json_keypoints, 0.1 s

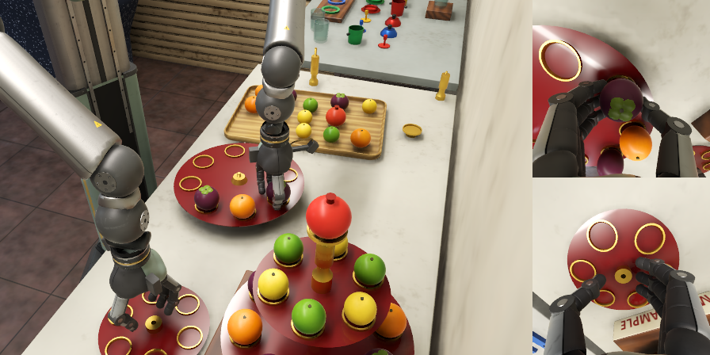R 603 -333 846, 0 0 -100, -5 100 0, 43, tips 0 -32 145, 23 29 146, 0 29 146, -23 29 146. L 558 42 865, 0 0 -100, 82 -57 0, 42, tips 0 30 145, 23 -28 146, 0 -30 147, -23 -24 146. Base. Camera 1129 -557 1585, -55 55 -63, 71 70 0
{"right": {"points": [603.2, -332.9, 966.0, 604.5, -364.4, 845.9, 601.2, -301.2, 846.0], "thumb": [0.0, -31.9, 144.8], "index": [23.0, 29.1, 146.5], "middle": [0.0, 29.1, 146.5], "ring": [-23.0, 29.1, 146.4]}, "left": {"points": [558.2, 42.1, 985.2, 583.8, 24.2, 865.2, 532.7, 59.7, 865.2], "thumb": [0.0, 30.3, 145.0], "index": [23.0, -28.0, 146.3], "middle": [0.0, -29.7, 146.8], "ring": [-23.0, -24.1, 146.1]}, "base": [0.0, 0.0, 0.000]}

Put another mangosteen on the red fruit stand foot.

{"right": {"points": [604.0, -332.8, 965.5, 605.2, -364.4, 845.5, 601.9, -301.3, 845.5], "thumb": [0.0, -31.4, 144.7], "index": [23.0, 28.8, 146.8], "middle": [0.0, 28.8, 146.8], "ring": [-23.0, 28.8, 146.8]}, "left": {"points": [557.7, 42.8, 982.1, 584.0, 23.8, 862.3, 531.8, 60.1, 861.9], "thumb": [0.0, 30.9, 145.0], "index": [23.0, -29.5, 147.3], "middle": [0.0, -30.0, 146.6], "ring": [-23.0, -25.6, 146.1]}}
